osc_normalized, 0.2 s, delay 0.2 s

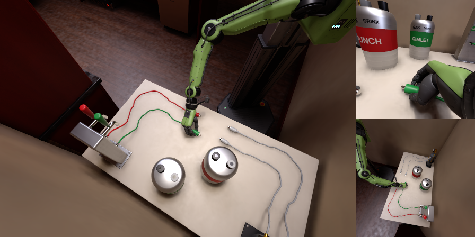R 341 -572 17, 40 29 -87, 73 -68 11, 17, tips 15 28 124, 24 60 125, 6 61 125, -10 40 60. Base. Camera 662 -673 856, -44 2 -90, 9 100 -3

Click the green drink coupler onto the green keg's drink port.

[-0.014, -0.019, 0.175, 0.097, 0.071, 0.096, 0.95, -0.001, -0.027, 0.013, 0.000, 0.013, 0.003, -0.001, 0.017, 0.008, 0.000, 0.003, -0.006, 0.000, 0.000, 0.000]
